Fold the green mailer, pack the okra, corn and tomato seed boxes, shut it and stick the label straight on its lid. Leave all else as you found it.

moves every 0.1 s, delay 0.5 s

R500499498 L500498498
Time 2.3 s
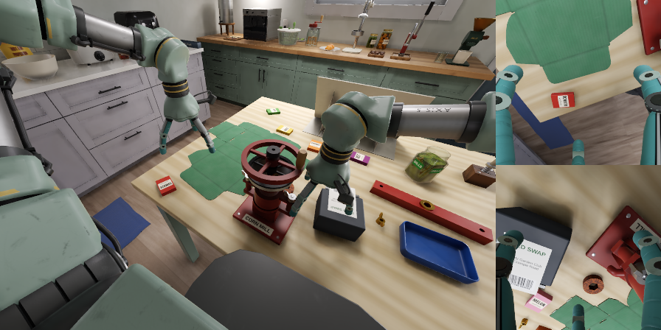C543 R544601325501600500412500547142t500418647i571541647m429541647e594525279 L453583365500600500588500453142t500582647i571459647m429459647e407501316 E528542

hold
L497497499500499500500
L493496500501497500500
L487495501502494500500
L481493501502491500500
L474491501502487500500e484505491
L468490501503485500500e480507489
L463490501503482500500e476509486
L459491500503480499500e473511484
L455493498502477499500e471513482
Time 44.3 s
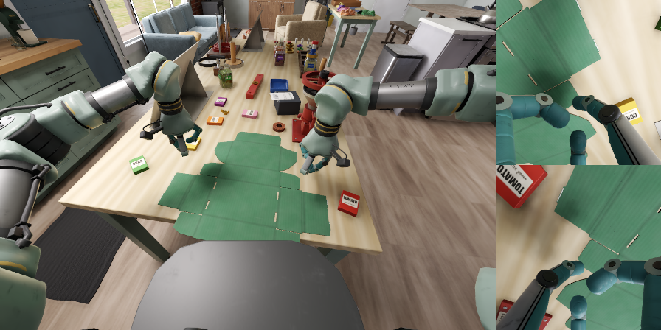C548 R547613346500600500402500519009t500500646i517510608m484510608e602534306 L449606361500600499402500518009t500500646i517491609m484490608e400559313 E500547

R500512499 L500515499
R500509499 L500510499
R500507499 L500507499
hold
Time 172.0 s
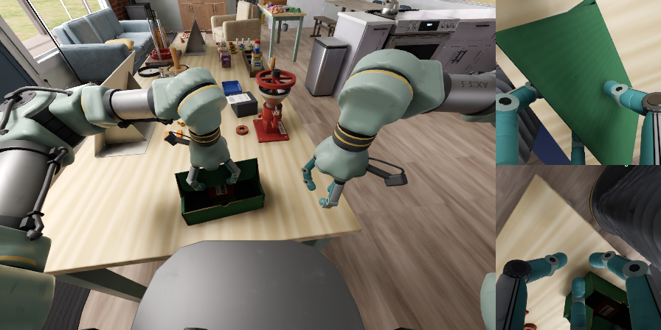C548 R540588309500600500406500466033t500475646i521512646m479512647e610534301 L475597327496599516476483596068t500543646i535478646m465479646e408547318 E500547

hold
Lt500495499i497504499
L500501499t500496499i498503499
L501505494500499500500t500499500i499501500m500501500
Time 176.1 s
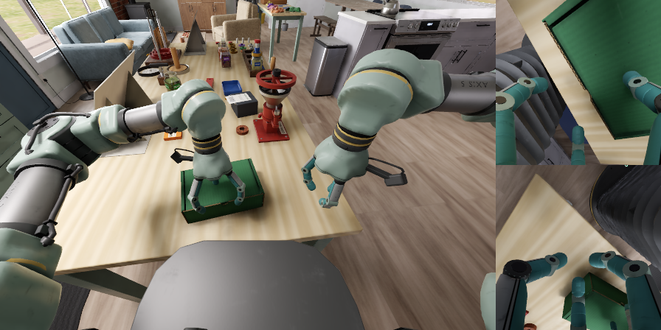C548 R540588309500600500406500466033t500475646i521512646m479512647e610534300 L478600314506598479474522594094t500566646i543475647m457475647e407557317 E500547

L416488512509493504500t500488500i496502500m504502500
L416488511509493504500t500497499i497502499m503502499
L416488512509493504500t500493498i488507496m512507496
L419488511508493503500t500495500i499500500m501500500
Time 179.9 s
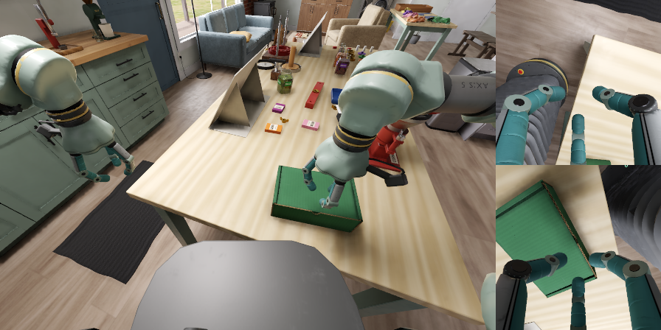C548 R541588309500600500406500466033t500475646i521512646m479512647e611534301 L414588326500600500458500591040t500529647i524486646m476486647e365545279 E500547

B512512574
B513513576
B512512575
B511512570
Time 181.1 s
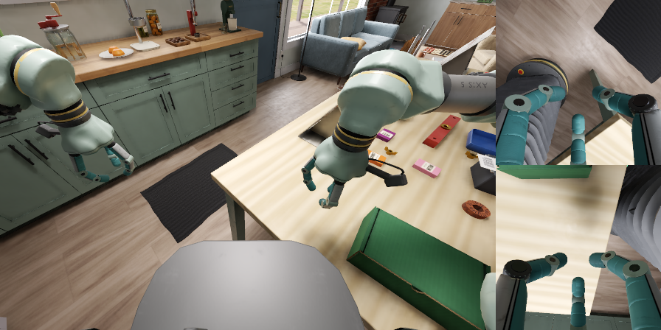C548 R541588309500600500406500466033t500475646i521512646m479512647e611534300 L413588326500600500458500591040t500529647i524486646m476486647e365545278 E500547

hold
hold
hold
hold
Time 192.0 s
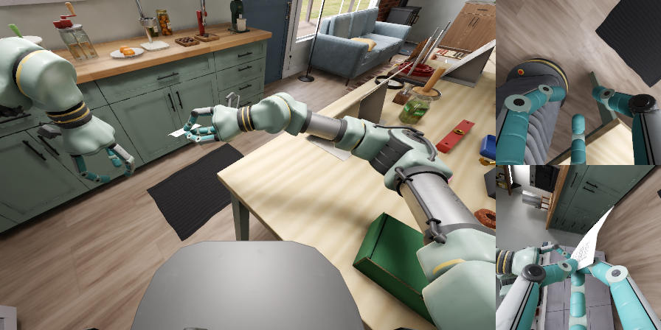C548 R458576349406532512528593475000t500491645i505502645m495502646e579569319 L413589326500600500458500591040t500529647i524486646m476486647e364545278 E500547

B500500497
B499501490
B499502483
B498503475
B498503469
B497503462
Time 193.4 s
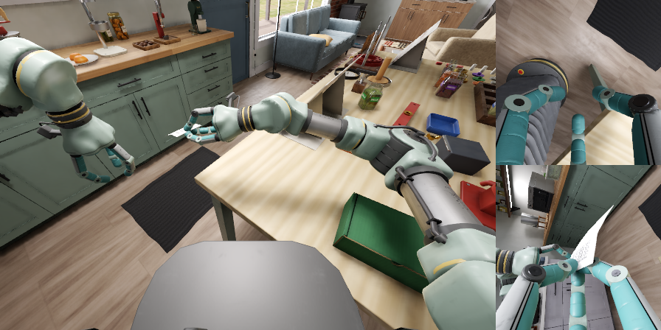C548 R458576349406532512528593475000t500491645i505502645m495502646e580569319 L413589326500600500458500591040t500529647i524486646m476486647e364545278 E500547

B494508417
B494508415
B494508413
B494509411
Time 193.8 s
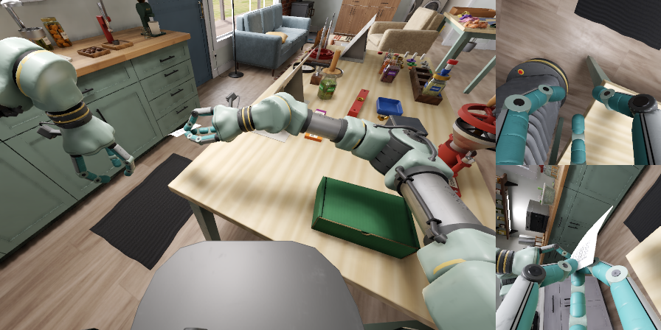C548 R458576349406532512528593475000t500491645i505502645m495502646e580569319 L413589326500600500458500591040t500529647i524486646m476486647e364545278 E500547

B493509411
B493509411
B494509412
B494509413
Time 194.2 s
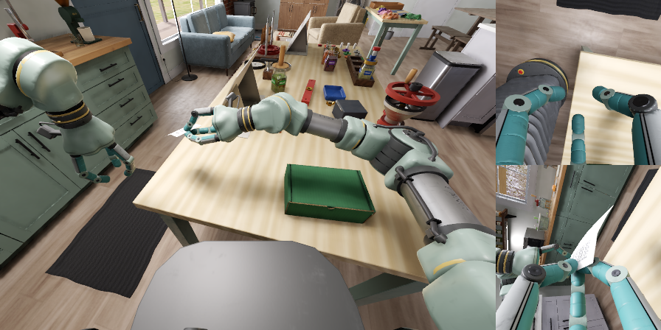C548 R458576349406532512528593475000t500491645i505502645m495502646e580569319 L413589326500600500458500591040t500529647i524486646m476486647e364545278 E500547

B494509415
B494508416
B494508419
B494507423
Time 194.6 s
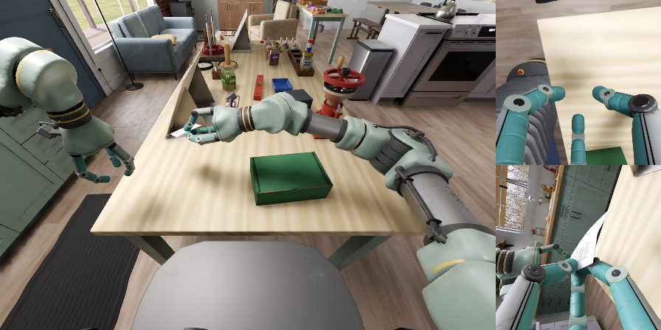C548 R458576349406532513528593475000t500491645i505502645m495502646e580569319 L413589326500600500458500591040t500529647i524486646m476486647e364545278 E500547

B495507428
B495507432
B496506437
B496506442
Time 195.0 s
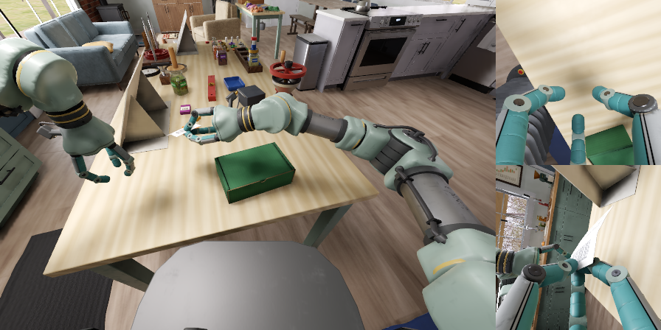C548 R458576349406532512528593475000t500491645i505502645m495502646e580569319 L413589326500600500458500591040t500529647i524486646m476486647e364545278 E500547

B496505448
R501499499 B496504454
B497503461
B498503468
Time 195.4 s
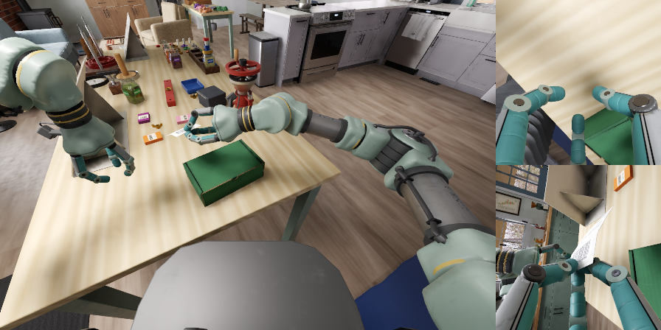C548 R458576349406532512528593475000t500491645i505502645m495502646e580569319 L413589326500600500458500591040t500529647i524486646m476486647e364545278 E500547

B498503475
B499502482
B499501489
hold
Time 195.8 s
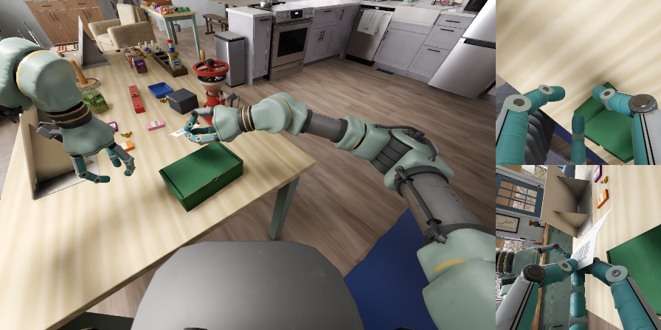C548 R458576349406532512528593475000t500491645i505502645m495502646e580569319 L413589326500600500458500591040t500529647i524486646m476486647e364545278 E500547

hold
hold
hold
R505513494 L510502511503489503500
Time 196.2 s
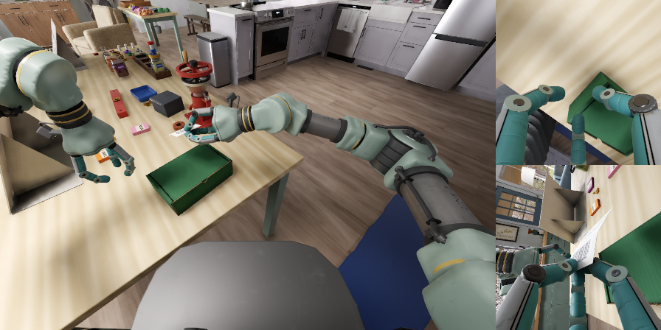C548 R458576349406532512528593475000t500491645i505502645m495502646e580569319 L413589326500600500458500591040t500529647i524486646m476486647e364545278 E500547

R509526490500501500500 L520504523506479505500
R513535487 L529507533509470507500
R513534487 L532507535510469506500
R511528489 L524505526508476505500
R507522491
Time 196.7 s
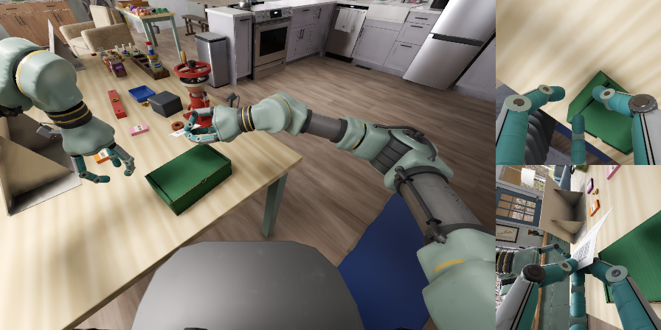C548 R458576349406532513528593475000t500491645i505502645m495502646e580569319 L413589326500600500458500591040t500529647i524486646m476486647e365545278 E500547

R504513493 L505500504503494501500
hold
hold
hold
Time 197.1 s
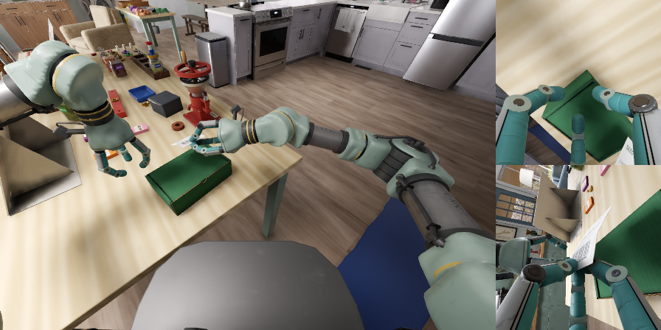C548 R461586346406532513528593474000t500491645i505502645m495502646e584576316 L421591336492599507434489574040t500529647i524486646m476486647e372546290 E500547

hold
hold
hold
hold
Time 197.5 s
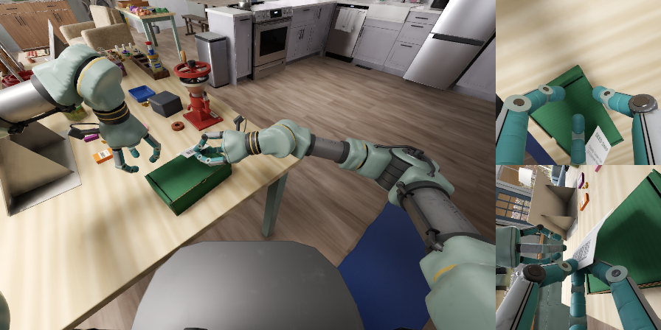C548 R463591344406532513528593474000t500491645i505502645m495502646e585578315 L423592338490599510428486568040t500529647i524486646m476486647e373547291 E500547

R502498498
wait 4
R498505500501499499500
R495511502502498498500
R492516504503497497500
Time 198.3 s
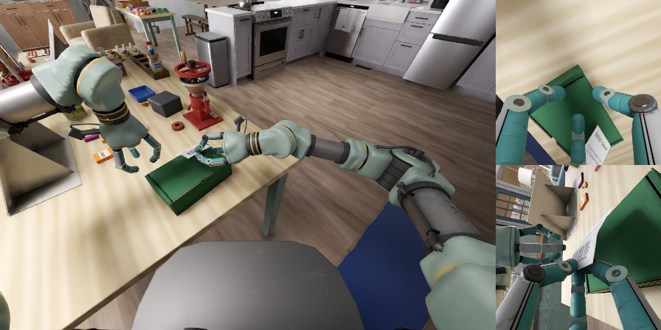C548 R463591344406532513528593474000t500491645i505502645m495502646e585578314 L423592338490599510428486568040t500529647i524486646m476486647e373547291 E500547

R492517504504496497500
R494516503
R497514501
R499511499
R501509498
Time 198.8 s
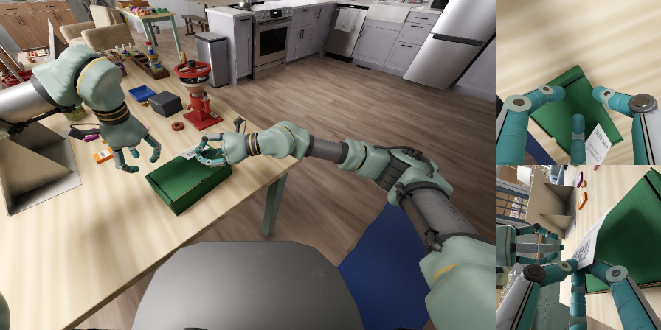C548 R462594345406533512530592476000t500491645i505502645m495502646e584579315 L423592338490599510428486568040t500529647i524486646m476486647e373547291 E500547

R502509497
R504510495
R505512495
R505513494
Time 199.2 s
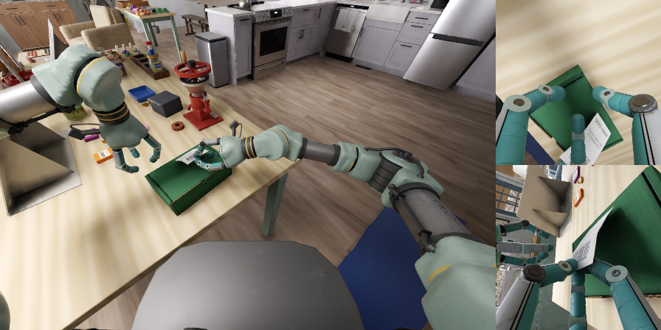C548 R460599346407535510532592479000t500491645i505502645m495502646e581581315 L423592338490599510428486568040t500529647i524486646m476486647e373547291 E500547

R504510496
hold
hold
hold
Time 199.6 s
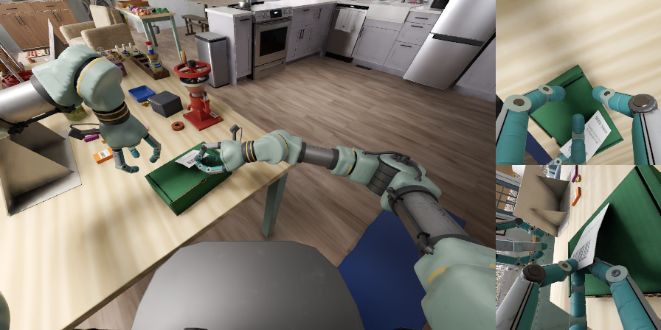C548 R461603345407534511532593479000t500491645i505502645m495502646e582583314 L423592338490599510428486568040t500529647i524486646m476486647e373547291 E500547

hold
R501499498 L513502516
L525506533
L536510548500499500500
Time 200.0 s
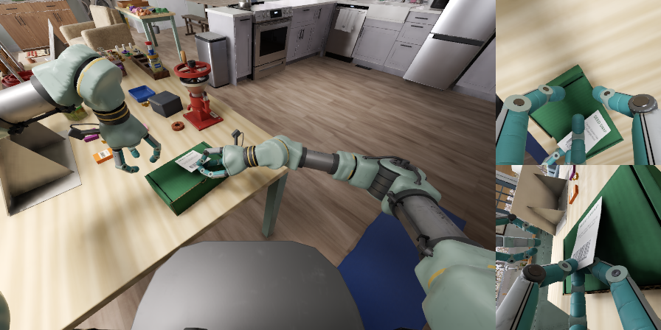C548 R462605345407534510532593479000t500491645i505502645m495502646e583585313 L423592338490599510428486568040t500529647i524486646m476486647e373547291 E500547

L540512552
L538514548
L534516541
L527518531
L521519521
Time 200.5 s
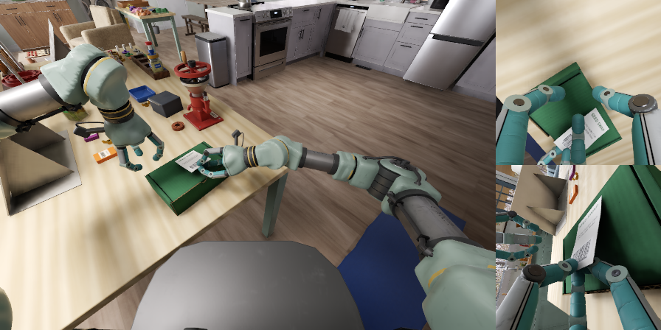C548 R462606345407535511532592479000t500491645i505502645m495502646e583585313 L427593344490599510428486568040t500529647i524486646m476486647e380547298 E500547

L513521511
L507522504
L503520501
L502517499
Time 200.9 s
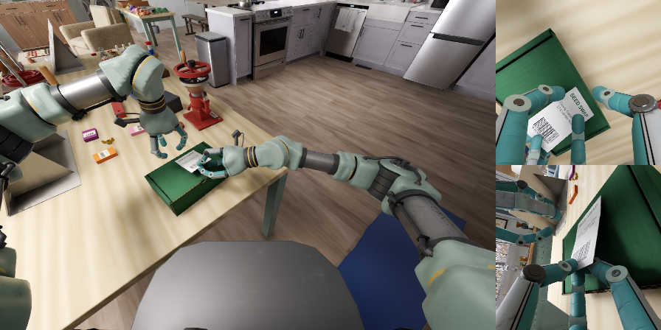C548 R462606345407534511532593479000t500491645i505502645m495502646e583585313 L438598359490599509427487567040t500529647i524486646m476486647e392550308 E500547

L501513499
L501511498
hold
Rt500515492i482490487m520489485
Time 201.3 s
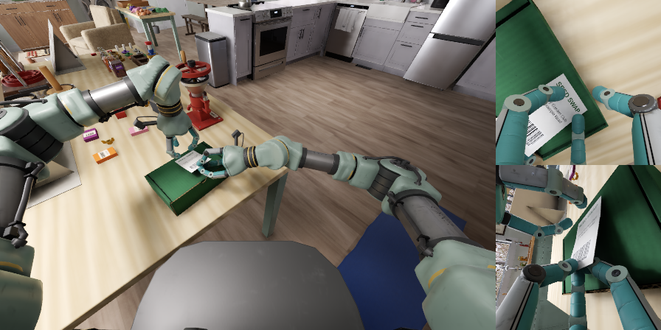C548 R462606345407534511532593479000t500491645i505502645m495502646e583585313 L442605363490599509427486567040t500529647i524486646m476486647e395554311 E500547

R500498499t500505498i493496496m507496496 Li500498501m499499501
Rt500499500i501500500m499500500 L499506500
Rt500498500i502501500m498501500 Lm498498501
Rt500497499i503501499m498501499 Li500497502
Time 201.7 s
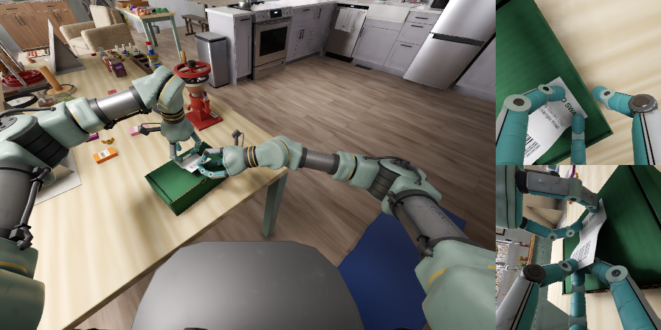C548 R462606345407534511532593479000t500492645i505502645m495502646e582585313 L442609363490599510427486567040t500529647i524487646m476486646e395556311 E500547

Rt500496499i504502499m497502499
Rt500494500i507504500m493504499 Li501497502
Rt500496501i508505501m494504500 Li501496502m498498502
Rt500499501i509505502
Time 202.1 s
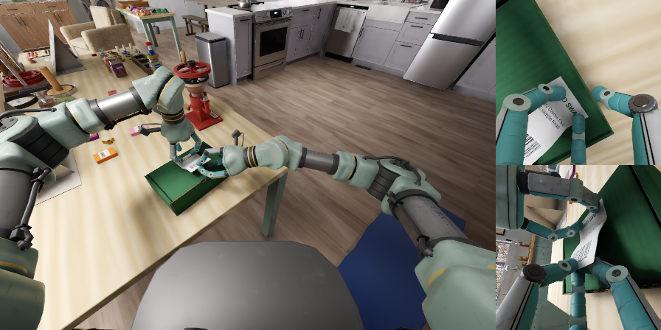C548 R462605345407534511532593479000t500490646i506503646m493503647e582585314 L442609363491599510427486567039t500529647i524487646m476487646e395556311 E500547

Ri509504503
hold
Ri506502502 Lm497497502
R501498498i503501501 Li503497503
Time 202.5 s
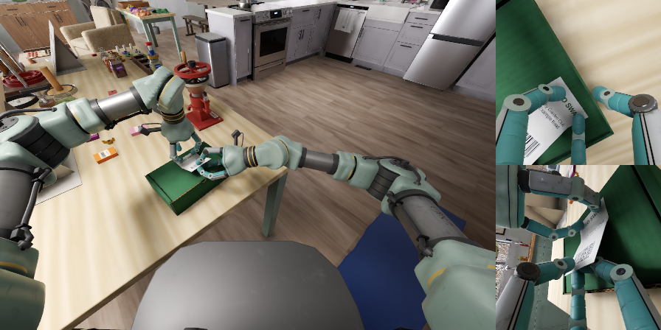C548 R461605345407534510532593479010t500484645i509506644m489506646e582585314 L442609364491599510427487567040t500529647i524487646m476487646e396556312 E500547

R505498495i502500501 Li504497503m496496502
R510497490 L499505498
R516496485i500499500 L499500498i505497503
R521492480t500495500i504501500m496503500 L500494495m496495502
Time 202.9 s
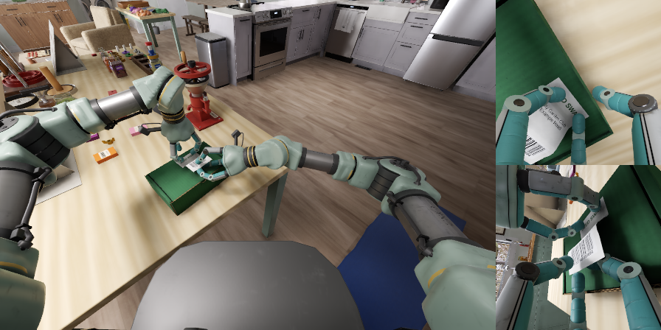C548 R461605345407534510532593479018t500484646i516510647m486508646e582585314 L442609364491599510427487567039t500529647i523486646m477487646e396556312 E500547

R528476478t500487500i509505499m489506500e531482492 L510489486i506497503
R534460477i507504499e536473491 L523486475499500500500i506498502
R545454477i504503499 L535490466496500496500i502500500m500501499
R556460477 L539498463493500493500i498502498m502503499
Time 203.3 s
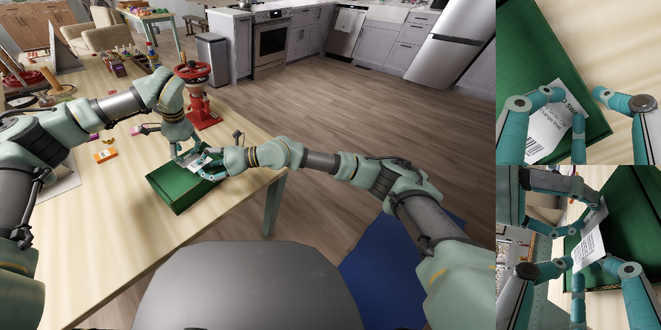C548 R463605344407534511532593479019t500484646i518510648m486508646e585585313 L442608364491599510427487567039t500529647i522486646m476487646e396556311 E500547

R565472478 L531507471493500493500m502503499
R569480480 L519511481i498502498m502502499
R571486480 L509512491
R571488480 L503512496
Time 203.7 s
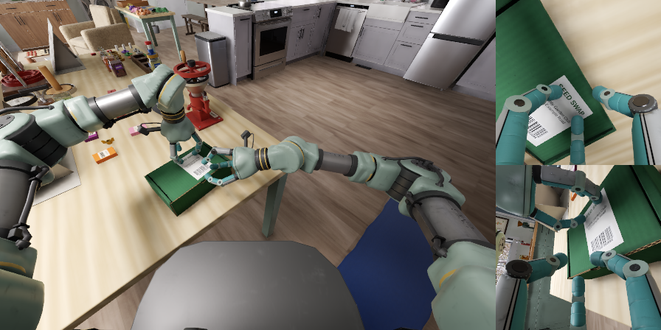C548 R472598337407534511532593479038t500473646i524514647m477513646e596579309 L446606359490599509427487567046t500529647i527483649m473482648e396554311 E500547

R572488480 L501508498
R572488480 L500503498
R572489481 L500495499t500499500
R568489482 L498484498i500499501
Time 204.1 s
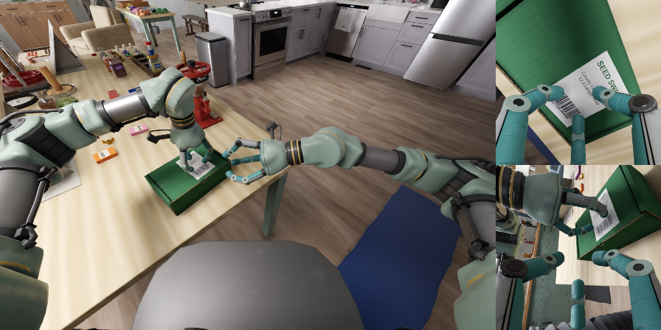C548 R492589331407534511532593479041t500471646i525514646m475514646e614573296 L455608350497600503427496568041t500529647i525486647m475485647e398558312 E500547

R549492486 L490466494
R528494491 L479450489
L466446481
L455452475
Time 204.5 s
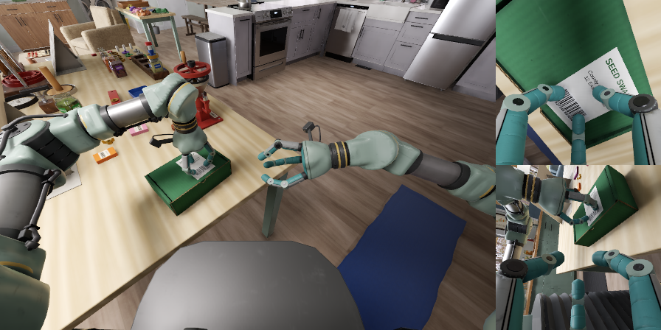C548 R515586326407534511532593479041t500471646i525514646m475514646e629571278 L456609350497600503427496568041t500529647i525487646m476486646e398559313 E500547

L447462470
L442471467
L439476466
L441480467
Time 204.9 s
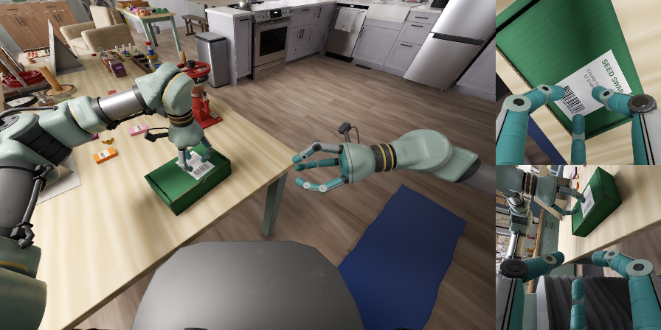C548 R530584322407534511531593479041t500471646i525514646m475514646e635568266 L452600348497600503427496568041t500528647i525486647m476486646e393551310 E500547

L457486475
L475492485
R500499499
hold
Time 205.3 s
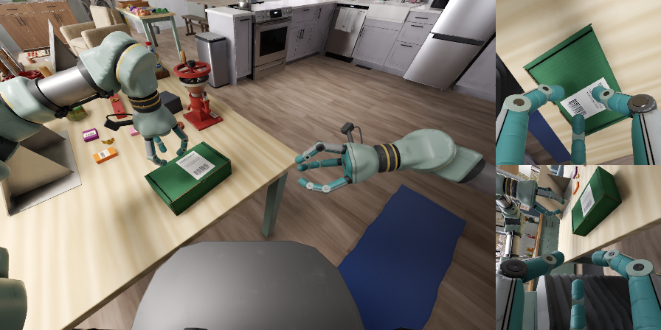C548 R530583322407534511532593479041t500471646i525514646m475514646e636568266 L437588340497600503427496568040t500528647i525486647m476486646e379545298 E500547

hold
L500499499
hold
hold
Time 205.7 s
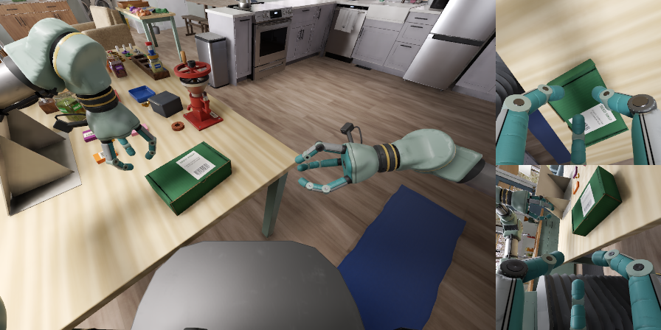C548 R530583322407534511532593479041t500471646i525514646m475514646e636568266 L424584333497600503427496568040t500528647i525486647m476486646e372543289 E500547

R499499499
L499499499
hold
R499499499 L499499499
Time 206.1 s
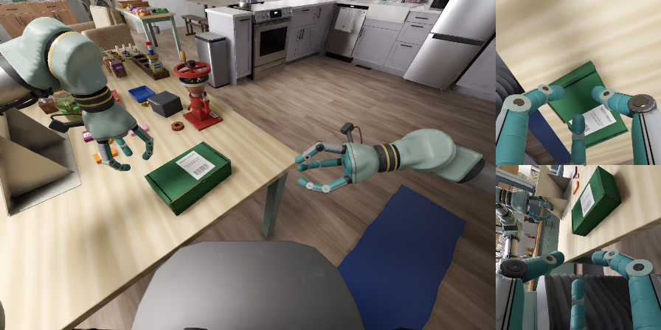C548 R530583322407534511532593479041t500471646i525514646m475514646e636568266 L423584333497600502427496568040t500528647i525486647m476486646e371543289 E500547

hold
hold
hold
hold
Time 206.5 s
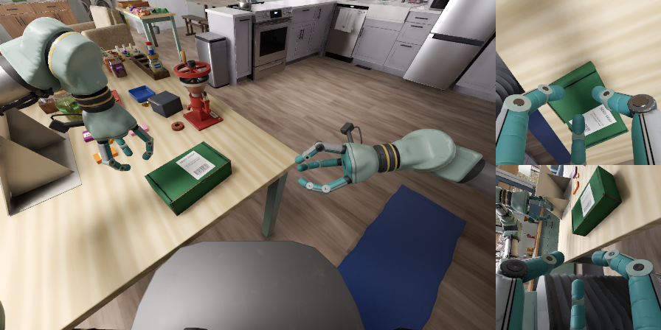C548 R530584322407534511532593479041t500471646i525514646m475514646e636568266 L423584333497600502427496568040t500528647i525486647m476486646e371543289 E500547

hold
L500499499
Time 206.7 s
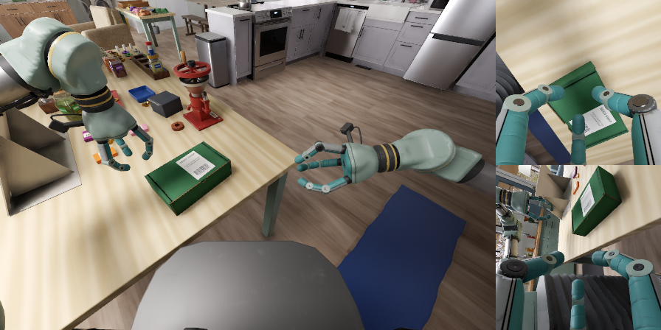C548 R530584322407534511532593479041t500471646i525514646m475514646e636568266 L423584333497600502427496568040t500528647i525486647m476486646e371543289 E500547

done
